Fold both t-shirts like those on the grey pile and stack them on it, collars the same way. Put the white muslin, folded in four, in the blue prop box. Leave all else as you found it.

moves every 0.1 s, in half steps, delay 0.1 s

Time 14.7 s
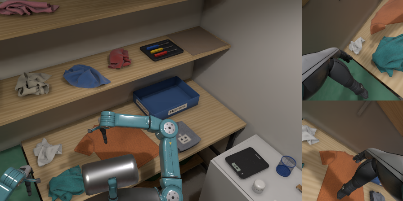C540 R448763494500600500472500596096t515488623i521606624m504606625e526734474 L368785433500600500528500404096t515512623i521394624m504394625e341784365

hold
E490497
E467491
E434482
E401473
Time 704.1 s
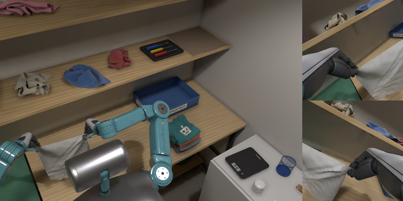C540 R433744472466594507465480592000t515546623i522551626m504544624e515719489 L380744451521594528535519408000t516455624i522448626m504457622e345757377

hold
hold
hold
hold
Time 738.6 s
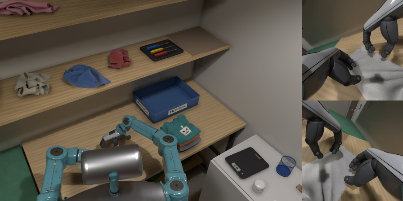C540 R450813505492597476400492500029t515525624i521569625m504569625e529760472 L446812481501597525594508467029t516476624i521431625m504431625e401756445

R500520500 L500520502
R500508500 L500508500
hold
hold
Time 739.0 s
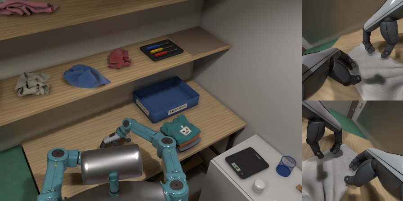C540 R450817505492597477400492500029t515525624i521569625m504569625e528763471 L446817481501597525594507467029t516476624i521431625m504431625e402759445

R500504500 L500504500
R500508500 L500508500
R500512500 L498512500500500502500
R500514500 L498514502
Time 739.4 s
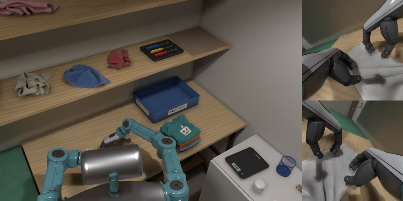C540 R450818505492597477400492500029t515525624i521569625m504569625e528763471 L446818481501597524594507467029t516476624i521431625m504431625e402759445

R500514500 L500512500
R500510500502500500500 L500510500
R500506500 L500506500
hold
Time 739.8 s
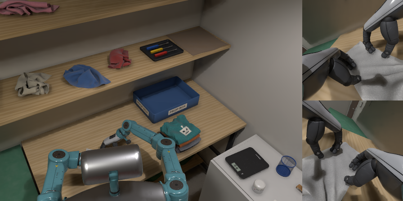C540 R450820505492597477400492500029t515525624i521569625m504569625e528764470 L446820481500597524594508467029t516476624i521431625m504431625e402761445

hold
hold
R500502500 L500504500
R500508498 L500510500
R500512498 L500512500
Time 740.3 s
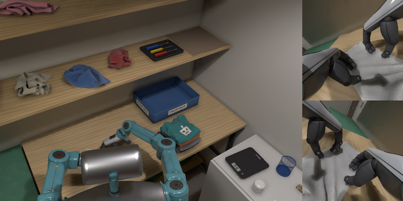C540 R450821505492597477400492500029t515525624i521569625m504569625e528765470 L446821481500597524594508467029t516476624i521431625m504431625e402761445

R500510500 L500510502
Rt500502500i500499500 Lt499500500
Rt500506499i500496499m500498500 L498508502
Rt500511498i500494499m500497499 Lt499501501
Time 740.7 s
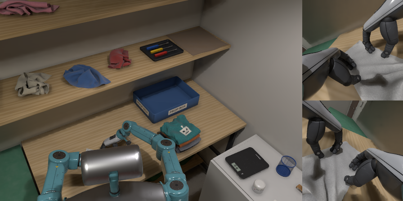C540 R450821505492597478400492500028t516525624i521569625m504569625e527765470 L446821481501597524594508467028t515474624i521431625m504431625e402762445

Rt500510498i500495499
R500506500t500505499m500498500 L498506502
Rt500499501i500500501
Rt500497501i500501501 Lt499502500
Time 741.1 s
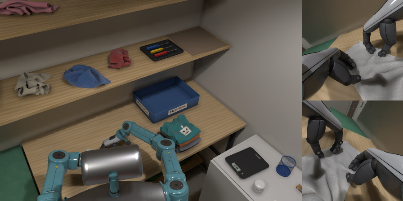C540 R450822505492597478400491500015t516534622i521563624m505566624e527765470 L446821481501597524594507467028t515474625i521431625m504431625e402762445

Rt500497501
Rm500499501
Rt499497501i500501500
hold
Rt500505499i500496499m500497500 Lt499496500i500505500m500505500
Rt501517494i499488496m500493498 Lt500496500
Rt503528488i499481493m500489496 Lt500496500i500506500m500505500
R502506498t503524489i499484494m500490497 Lt499496500i500506500m500505500
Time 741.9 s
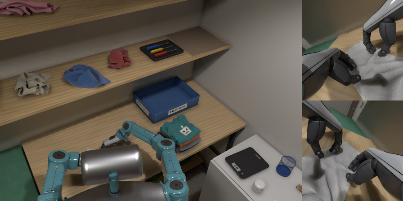C540 R450822505492597478400491500008t516538622i521559623m505562624e527765470 L446821481501597524594508467023t516473624i521435626m504434625e402762445

Li500506500m500505500
R500506500t503521490i500485494m500492497 Lt499496500i500506500m500505500
R500508500t503522489i500484493m500492497 Lt499496500i500506500m500505500
Ri499483493m500491497 L500508500t499496500i500506500m500505500
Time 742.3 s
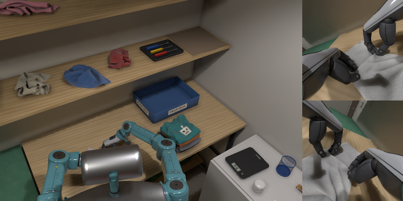C540 R450822505492597478400491500000t516543621i520557623m504559623e528765470 L446821481500597524594508467013t516469624i521442626m504439625e402762445

R502508500t502523489 Lt500496500i500507500m500505500
Rt503523489i500482493m501491497 Lt500495500i500507499m500505500
Ri502482492 L502508500498500500500t500495500i500506499m500505500
Rt504524488i502481492m501490496 Lt500495500m500505500
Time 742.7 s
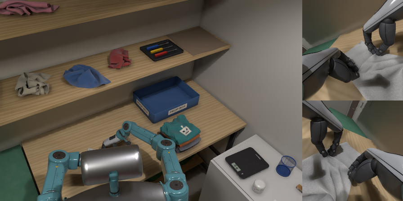C540 R450822505492597478400491500000t515543621i518557624m504558624e528765470 L446821481500597525594509467003t515464624i521450626m504444625e402762445

R502508500 Lt500494500m500505500
L502508498t500498499m500506500
Rt501525487m500490496 L502508498m500506499
R502506500 Lt500496499m500504499
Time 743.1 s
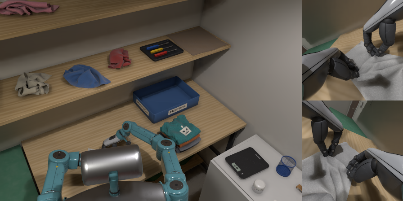C540 R450822505492597478400491500000t518543622i526555624m505557624e528765470 L446821481499597524594509467000t515463626i522451625m504447626e402762445

Lt501481494i498510496m500504497
R502508500t501526487m500490496 Lt503469487i497517491m500507495
L502506498t505460481i496524487m501510494
hold
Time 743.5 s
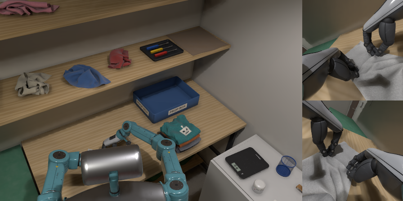C540 R450822505492597478400491500000t518543622i526555624m505557624e528765470 L446821481500597524594508467000t515463625i521451625m504450625e402762445

R502508500i494482492m500489496 L500508500
Rm500489495
R502508500t501527486 Lm498510494
Rm500490496
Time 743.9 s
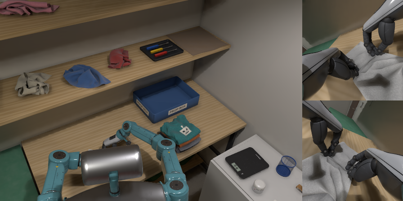C540 R450822505492597478400491500000t516546621i528551623m505555624e528765470 L446821481500597524594508467000t515459625i522451625m507450625e402762445

hold
Rt503522488
Lm502510495
Rt503522488
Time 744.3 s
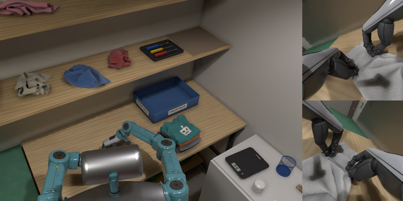C540 R450822505492597477400491500000t516548621i528550623m504555624e528765470 L446821482500597525594508468000t514457624i522451625m503450624e402762445

L500508498
Lm499511494
Rt503522488 L500510498
Ri492486494
hold
Ri492485492m500489495 L500508498
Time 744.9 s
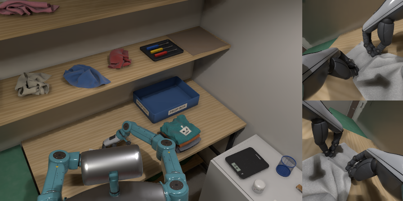C540 R450822505492597477400491500000t516548621i527551624m504555624e528765470 L446821482500597525594508468000t515457624i522451625m506450625e403762445

Rt503523487i494483491
hold
Ri495482491
R503510505500502498500t506522488i498480490
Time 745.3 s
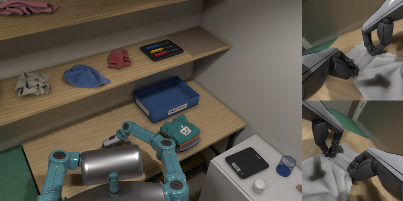C540 R450821504492597477400491499000t513549620i521553625m502555624e528765470 L446821482500597525594508468000t515457624i522451625m506450625e403762445

hold
hold
R505506505 L500506498
R505502505498500500500 L500502498500502500500
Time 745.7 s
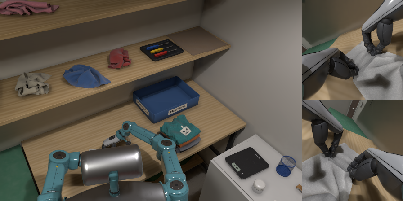C540 R450821504492597477400491500000t513549620i522553625m502555624e528765470 L446821482500597525594508468000t515457624i522451625m506450625e403762445

R505498505498498500500 L500498500
R505492503498498500500 L500494500500502500500
R503488503m503488495 L500490498500502500500
R502486502498500500500 L500488498
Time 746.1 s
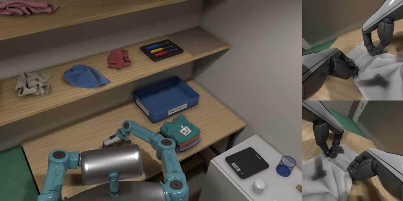C540 R450820505492597476400491499000t513549620i522553625m502555625e528765470 L446820482500597525594508467000t515457624i522452625m506450625e402761445

R501484504 L500486498500502500500
R501482504m501487494 L500484500
R502482502500500500500 L500484500
R502484502 L498484498
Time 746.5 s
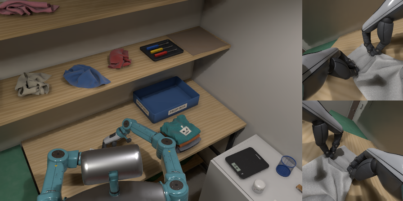C540 R450817505492597475400492498000t514549621i522553625m504555626e528764471 L446817482501597526594508466000t515457624i522452625m506450625e402760445

R502484502 L498486498502502502500
R502484502500500500500 L498486500
R502484502 L500486500
R502486502i497480490 L500486500
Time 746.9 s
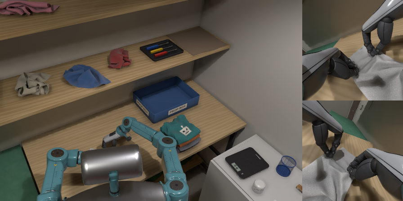C540 R451814505492596475400492498000t514549621i522553625m504555626e529762471 L446814482500596526593509465000t514457624i522453625m506450625e401758445

R500488502500498500500t505517492i498484493m501490495 L500488500t504473487i496518491m499509496
R500490502t503510496i498489495m501492496 L500490500t503481492i497513494m499506497
Rt502506498i496494498m500493497 L498494500t503485494i498510495m499505498
Ri496498499
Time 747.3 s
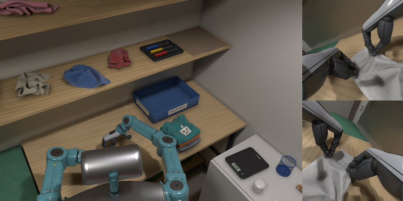C540 R451811505493597475400492497000t514550621i523548623m504556626e528761471 L446812482500597526593509465000t514457624i523454624m504450625e401757445

Ri498496498 L500500500
Ri499494497
hold
Li495508496
hold
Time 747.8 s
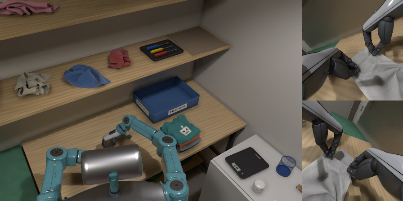C540 R451811505493596475400492497000t513550621i522549624m503556626e528761471 L446812482500597526593509465000t514456624i524455624m503450625e401757445

hold
Li499512495
hold
hold
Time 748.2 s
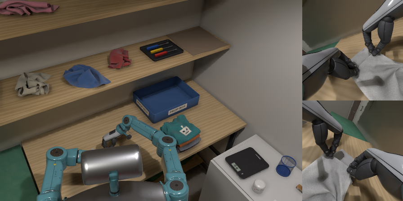C540 R451811505493596475400492497000t513550621i522549624m503556626e528761471 L446812482500597526593509465000t514456624i523454624m503449625e401757445

Li496508496
hold
R500504500 L500502500
R500508498 L500506500500500498500
R500512498502500500500 L500512500502500498500
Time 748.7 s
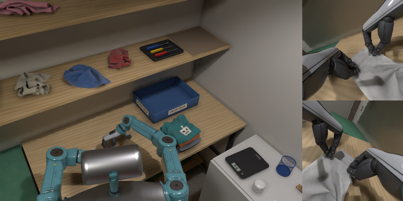C540 R451812505493596475400492497000t513550621i522549624m503556626e528761471 L446812482500597526593509465000t514456624i524455624m503449625e401757445

R502514500504500501500 L500514500
R502514500 L502514500502500500500
R500514498504500499500 L502514500502500498500e502500500
R500514498 L500512500
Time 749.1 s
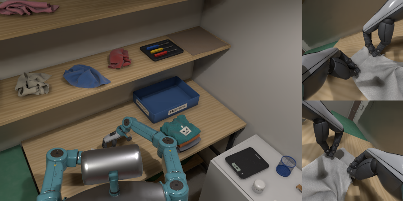C540 R451814505492597476400491497000t513550621i522549624m503556626e529762471 L446814482501596527593509465000t514456624i524455624m503449625e401759445

R500512498502500500500 L500510500
R500510500 L500508500502500500500
R500504500
hold
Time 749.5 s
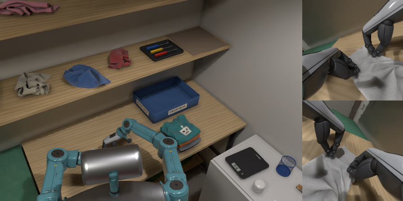C540 R451817505492597478400492497000t513550621i522549624m503556626e530764471 L447817482501596529593509465000t514456624i524455624m503449625e401759445

hold
R500500500502502500500
R502502502t503501499i499498498m502495497
Rt502490502i500507501m501503499
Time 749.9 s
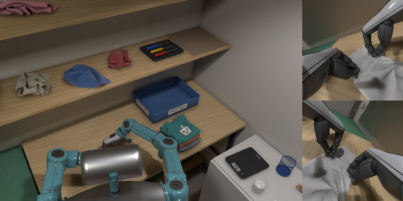C540 R451817505492597479400491497000t513550621i522549624m503556626e530764471 L447817482501596529593509465000t514456624i524455624m503449625e401759445

R500502500t502479504i501515502m501510500
R500502500t502477504i501516502m501510499
Rt502482503i499511501m501508500
R502502502500500498500t500493501m500503500
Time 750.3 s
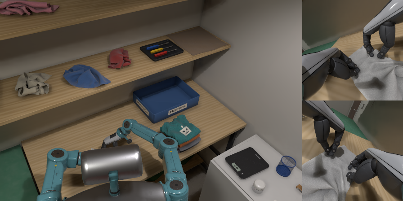C540 R451817505492597479400491498015t515533624i522562625m504564625e530764471 L447817482501596529593509465000t514456624i524455624m503449625e401759445

Rt500498500
hold
hold
hold
R496498499t500498500i500503500m500502500
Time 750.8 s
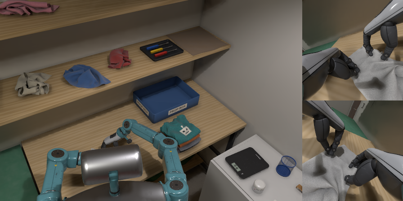C540 R451818505493598479400492498026t515526624i521567625m504567625e530764471 L447817482501596529593509465000t514456624i524455624m503449625e401759445

R492496498t500493500i500507500m500507500
R490496500500498502500t500494500m500506500
R492498500
R496504499
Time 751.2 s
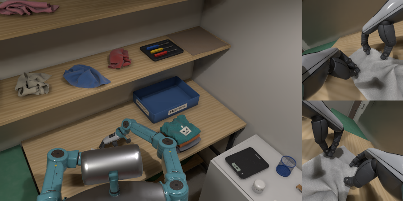C540 R450817505492597479400491497037t515521624i521573626m504573625e529764471 L446817482501596529593509465000t514456624i524455624m503449625e401759445

R500506498
R500510498
R500514500
R498516500
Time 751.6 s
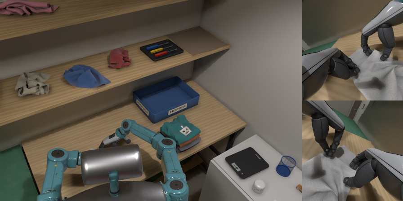C540 R449819505492597479400491497038t515520624i521574626m504573626e528764471 L447817482501596529593509465000t514456624i524455624m503449625e401759445

R498516498
R500510498
hold
hold
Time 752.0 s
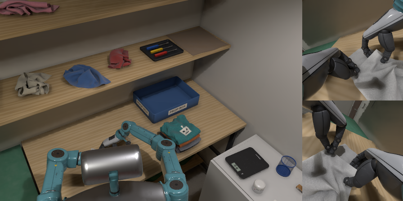C540 R449821504492597479400491497038t515520624i521574626m504574626e527766470 L447817482501596529593509465000t514456624i524455624m503449625e401759445

hold
Rt500499500
hold
Rt500505500i500495500m500495500
L500498502
Ri500494500m500494500e502492502
R500498500t500504500i500494500m500494500 L500498500
Ri500494500m500494500 L500498500
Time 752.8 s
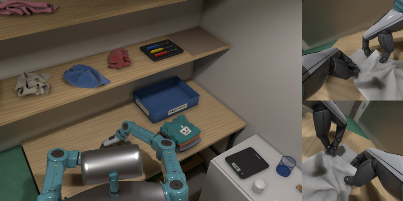C540 R449821504492597479400491497029t515525624i521569626m504568626e528765470 L446816482501596529593509465000t514456624i524455624m503449625e401759445

Rt500504500i500494500m500494500 L500498500
Rt500504500i500494500m500494500 L500498500
R500498500t500504500i500494500m500494500 L500498500
Rt500504500i500494500m500494500 L500496500
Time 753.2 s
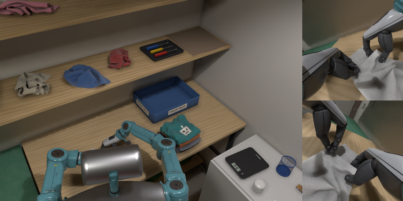C540 R449821504492597479400491497017t515529624i521561626m504561626e528765470 L446816482501596529593509465000t514456624i524455624m503449625e401759445

Rt500504500i500494500m500494500
Rt500504500i500493500m500494500 L500498500
R500498500t500505500i500493499m500494499
R500498500500502498500t500505500i500493498m500494499 L500498500
